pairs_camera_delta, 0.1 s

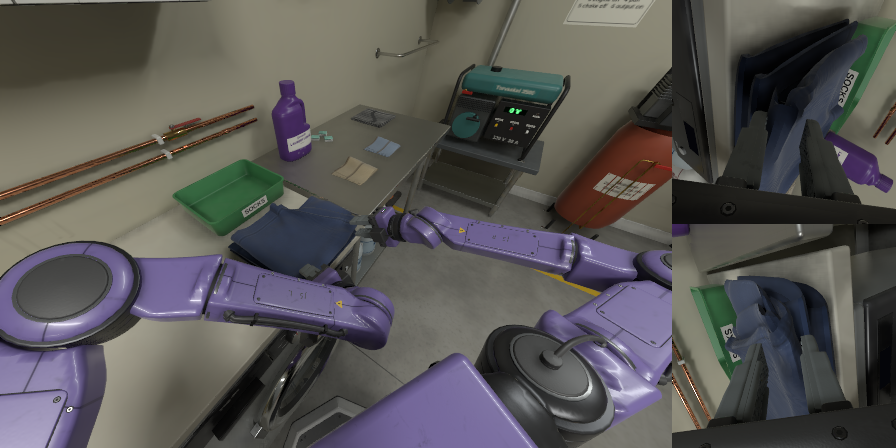R 64 7 645, -67 -1 74, 42 82 38, 30. L -61 124 533, -53 -12 84, -42 -82 -38, 30. Base. Head -26 46. Camera 534, 0 -70 -72

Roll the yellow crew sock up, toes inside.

R: position x=+3 y=+1 z=-2 rotation rx=-0.1 ry=+0.0 rz=+0.0 | L: position x=+3 y=+1 z=-3 rotation rx=+0.0 ry=+0.0 rz=-0.1 | base forward=+0 left=+0 turn_left=+0.0
